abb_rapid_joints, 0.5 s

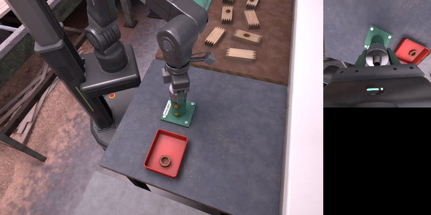R joints 55 27 80 0 73 131, 285 -432 127, 0 0 -100, -10 -99 0, 58. Torso joints 369. Camera 182 -814 674, 5 53 -85, 97 -24 -9
MoveAbsJ [54.9,27.2,79.9,0.2,72.8,130.9], vmax, fine, tool0;
g_MoveTo 57.6;
Set_torso [368.8];

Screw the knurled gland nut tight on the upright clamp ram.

MoveAbsJ [54.9,27.1,79.9,0.1,72.8,163.0], vmax, fine, tool0;
g_MoveTo 70.6;
